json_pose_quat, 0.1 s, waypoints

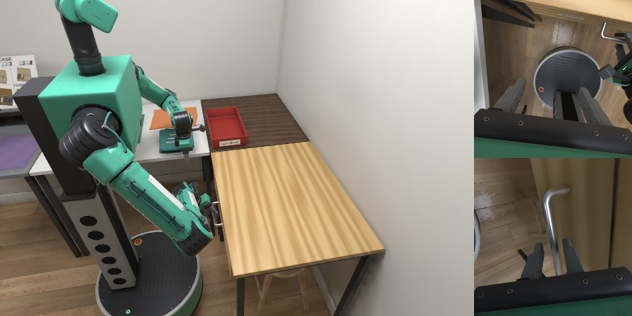R 386 -26 712, 57 1 -82, 82 3 57, 30. L 293 174 922, 1 2 -100, 2 -100 -2, 82. Base. Camera 369 -907 1739, 12 78 -62, 99 -16 -1
{"right": {"position": [0.386, -0.026, 0.712], "rotation": [0.210, 0.665, 0.685, 0.209], "gripper": 0.030}, "left": {"position": [0.293, 0.174, 0.922], "rotation": [0.008, -1.000, -0.009, -0.004], "gripper": 0.082}, "base": [0.000, 0.000, 0.000]}

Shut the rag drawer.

{"right": {"position": [0.374, -0.034, 0.752], "rotation": [0.213, 0.669, 0.680, 0.211], "gripper": 0.037}, "left": {"position": [0.292, 0.174, 0.922], "rotation": [0.008, -1.000, -0.010, -0.001]}}
